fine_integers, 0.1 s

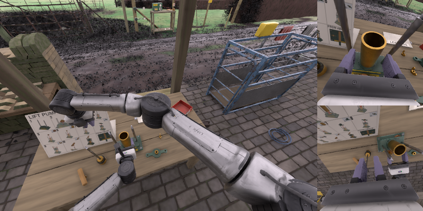R 675 2 1061, 13 -6 -99, -40 -92 0, 21. L 552 -86 885, 88 -37 -31, -39 -92 0, 70. Base. Camera 219 -52 1521, 50 -45 -74, -66 -75 0
67464,226,106073,30368,-6312,2240,2057,55201,-8612,88497,23268,-4721,16829,6972,0,0,0

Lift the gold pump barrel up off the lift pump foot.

67490,186,106082,30361,-6314,2274,2057,57901,-9939,88398,23269,-4729,16822,6972,4,9,0
